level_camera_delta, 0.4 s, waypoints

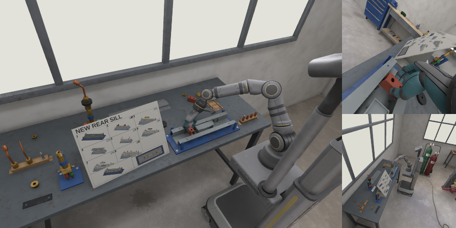R 166 878 847, 6 99 -10, -87 0 -49, 19, tips 12 23 104, 20 55 105, 5 55 104. Base. Camera 960, 4 67 74, 100 -7 0

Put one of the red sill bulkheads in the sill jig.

R500511500501500499486t500515495i499492498m501494498 B500500500
